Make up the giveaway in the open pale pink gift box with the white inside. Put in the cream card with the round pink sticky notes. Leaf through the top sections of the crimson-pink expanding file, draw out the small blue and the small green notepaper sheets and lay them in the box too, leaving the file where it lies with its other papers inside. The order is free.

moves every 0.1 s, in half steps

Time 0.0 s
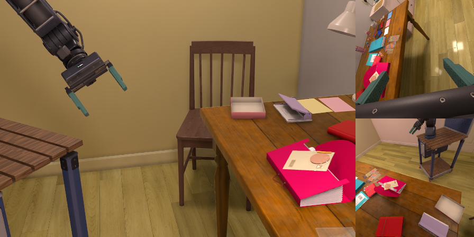C522 R453596518557561444418543463110e344462528

hold
R510502503502502500500
R523506509506506499494
R550514519514514498500
R577522531523522495494
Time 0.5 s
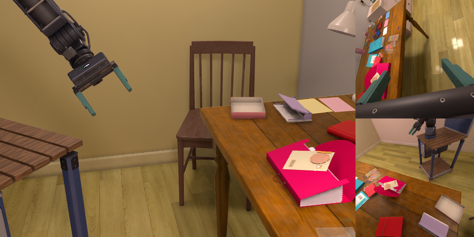C522 R456597520555562445417545467104e348462529

R601530540529528494500
R613534546531532492495
R620536549533532492500
R622536549535532493495
R622536549535532493500
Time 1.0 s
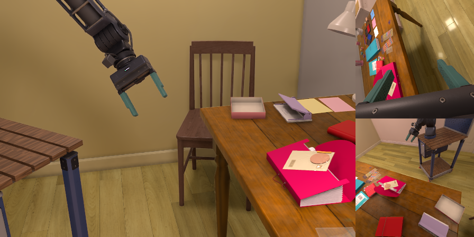C522 R483605530545573450416554502088e373468535

R622536551535534493495
R622534553535534493500
R624534551535532493495
R622534551535532493500
R624534551535532493495
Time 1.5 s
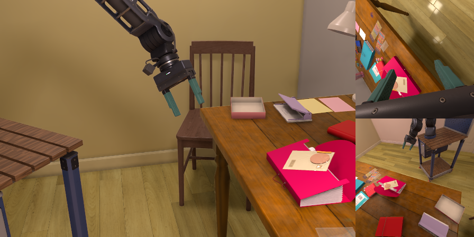C522 R510612541538583460424553538073e397478538

R622534551535532493500
R624534551535532493495
R624534551535534493500
R624534553535534493494
R624534551535534493500
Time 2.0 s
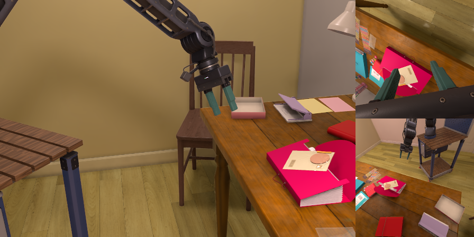C522 R538620552533590474440542568062e419492538

R624534551536532491495
R626532552536532491500
R626532552536532491495
R626532554535534493500
R626532554535534493495
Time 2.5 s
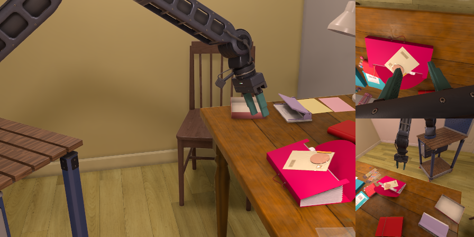C522 R565627564534593490463524590047e438511536

R626532554533532492500
R626532552534532490497
R619538547531530492500
R607548541527526494500
R587564530519518495500
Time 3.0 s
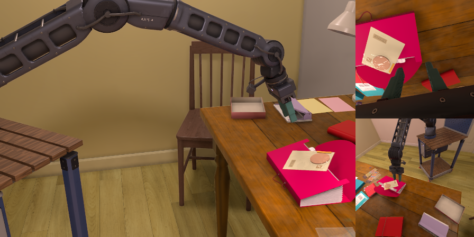C522 R591636574537593503485503599044e455536538

R566576521
R545574512
R529558508
R516536502
hold
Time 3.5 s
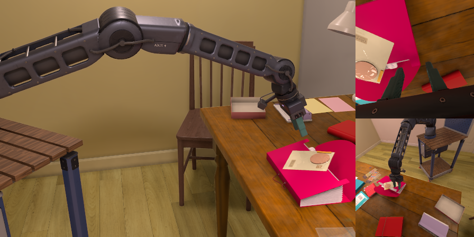C522 R600649576539592505488500599044e462555541

R502506500
hold
R500500500
hold
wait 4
R506506499
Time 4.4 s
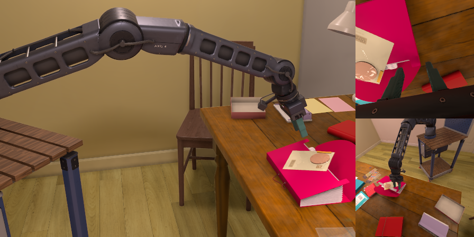C522 R600649576539592505487500599044e462555541

R514516500502500498500
R522530501
R528536502501500496500
R526542504
R522540503
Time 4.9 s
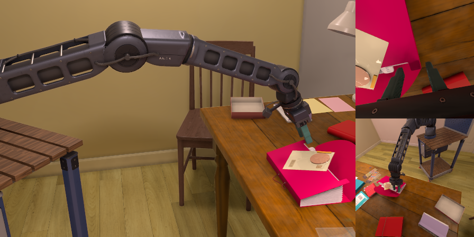C522 R605656576540591505487500599044e465565542

R516532502
R512522502
R506514501
hold
hold
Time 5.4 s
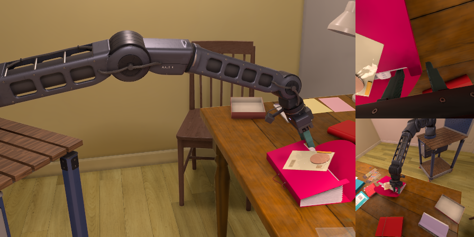C522 R606660576541591505487500599044e466571543

R500500500500500500497
R500500500500500500496
hold
hold
R500500500500500500497
hold
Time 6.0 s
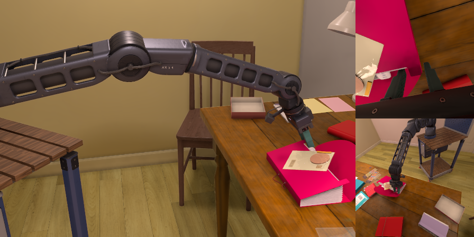C522 R607660576541591505487500599036e466572543

R500500500500500500497
hold
R500498500500500500497
hold
R500498500500500500497
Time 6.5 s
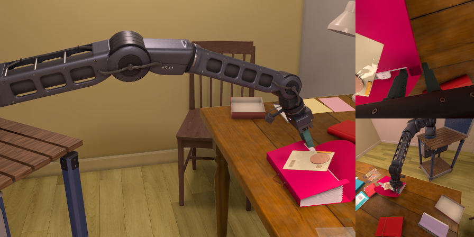C522 R607660576541591505487500599027e466572543

hold
R500500500500500500497
hold
R500500500500500500497
hold
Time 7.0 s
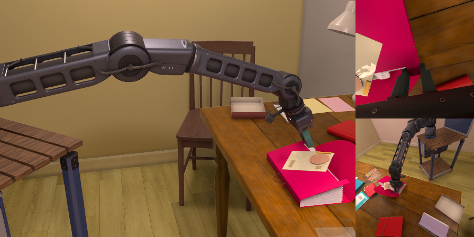C522 R607660576541591505487500599021e466572543

R500500500500500500497
hold
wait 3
R500504500500500502500
R502506500499500504500
R502510500499500506500
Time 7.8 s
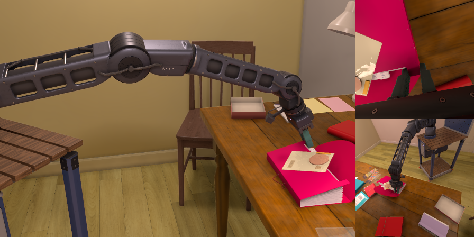C522 R607660576540592505487500599020e466573543

R502512500499500508500
R502512500499500508500
R498512502499498506500
R494510501499496504500
R486508502499494504500
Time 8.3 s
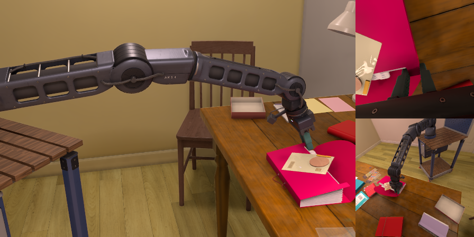C522 R606663576535594505487500599021e467581545

R480504501500492502500
R473500502500490500500
R467498502500488500500
R464498501500486500500
R462498501500484500500
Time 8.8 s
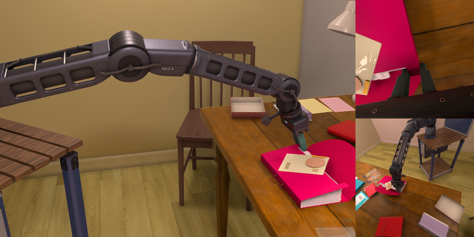C522 R601664577534594507479500598020e466570541

R459500502500484502500
R457500502500482502500
R456500500500482502500
R458498498500482500500
R458498500502480500500
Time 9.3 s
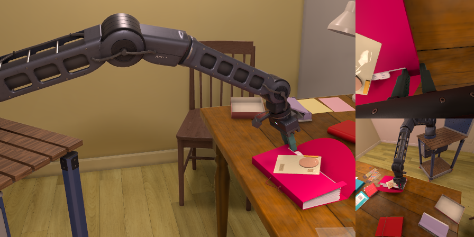C522 R592664577532594511466500594020e464558535

R460500501502480500500
R462500499500482502500
R464500499500482502500
R468498500500482500500
R472498496500484500500
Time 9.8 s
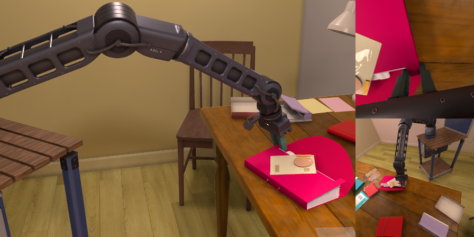C522 R583664577530594516453500588020e461550529

R474500498500484500500
R478500499500486502500
R482498496500488500500
R486500496500492500500
R490500499500494500500
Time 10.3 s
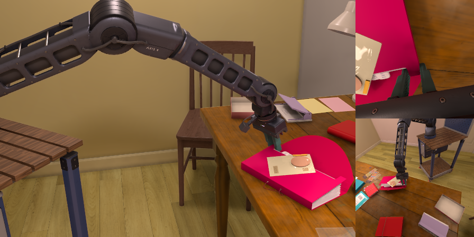C522 R579664576529594519445500583020e460547525

R494500501500496502500
hold
hold
hold
R498500500500498500500
hold
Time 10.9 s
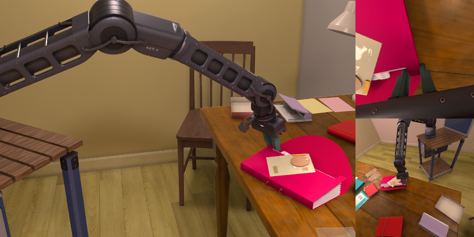C522 R578664577528594519443500582020e460547524

R498498500502496498500
R498494500503496496500
R496490497505496495500
R498488498505498493500
R498488498505500493500
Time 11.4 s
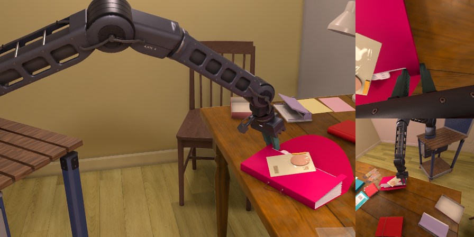C522 R578662576531593522441500581020e460545521

R498488502505500493500
R498488500505500495500
R498490500503500496519
R500494498502500498500
R500498500
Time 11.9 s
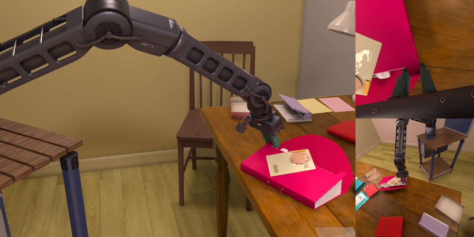C522 R577660576534591525441500581020e458543519

hold
hold
hold
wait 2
R496492497
R493482495
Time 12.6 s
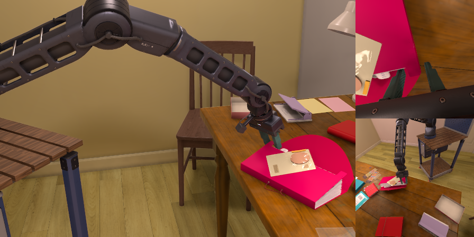C522 R577660576534591525441500581039e458543519

R487464488498500500500
R486452486494500499500
R493448481484500496500
R505456476473502494503
R522468475459502490500
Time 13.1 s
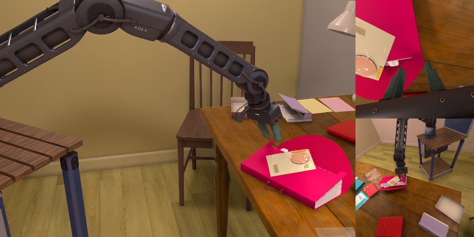C522 R576651572536592515441510580039e454534522

R534478470447504487504
R541480469439504486500e489504636
R545480470438504483500e491520638
R545478468436504483500
R544478472436504483500
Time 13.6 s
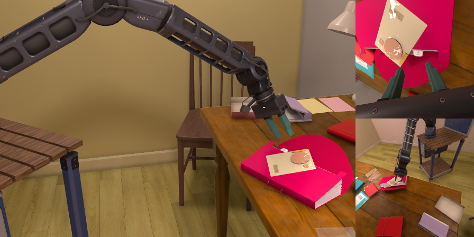C522 R585647565545585474446549569043e452535549

R542482473439504486503
R537490479447504487500
R526498483461504489500
R516506490475502493500
R509508495486502496500
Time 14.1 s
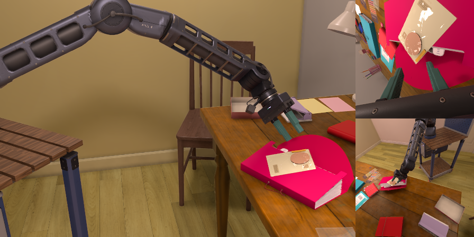C522 R591645561550570449452572551046e452546568

hold
hold
hold
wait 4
R500502500
hold
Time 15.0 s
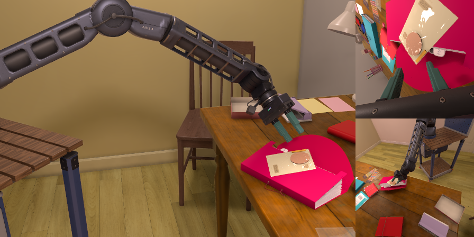C522 R591646561550568447453573550046e453548569

hold
hold
R505504497500502500500
R509512491500506500500
R517526482502510500500
R524534475502514502500
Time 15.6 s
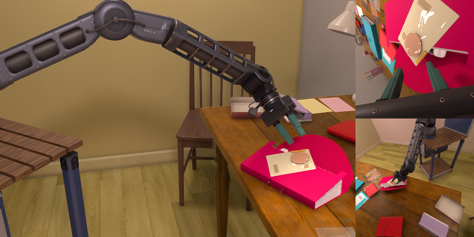C522 R592647560549569446454573551046e454552569

R528540470502514502500
R528540470500512502500
R524538471
R520534474500504500469
R515524478
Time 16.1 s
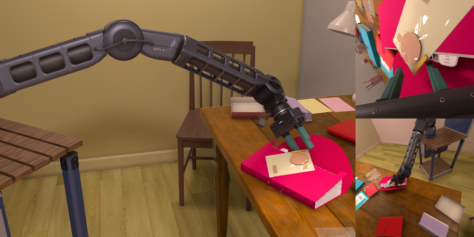C522 R598656553544570443457572555046e460565564

R512516486500500500460
R507504493500500500460
R503498496500500500474
R500492500
R500488498
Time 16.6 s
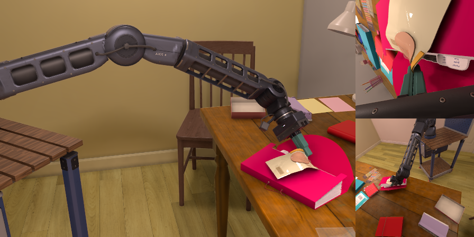C522 R600658552543570443458572555000e461568563

R500484500
R498476502
R495458505
R495440509
R492424511
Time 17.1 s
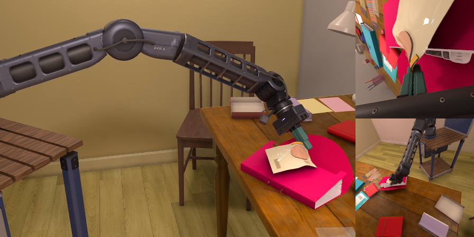C522 R599651552543570443458572555001e460563563

R490418511
R490412511
R490418511
R493434509
R495456507
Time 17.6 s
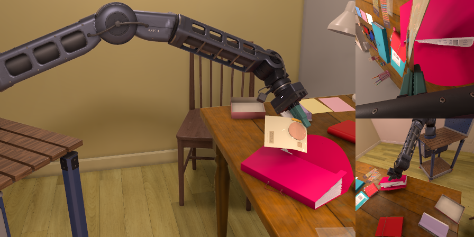C522 R597634555544570443458572555001e456552563

R497476504
hold
hold
hold
R498500514500496500500
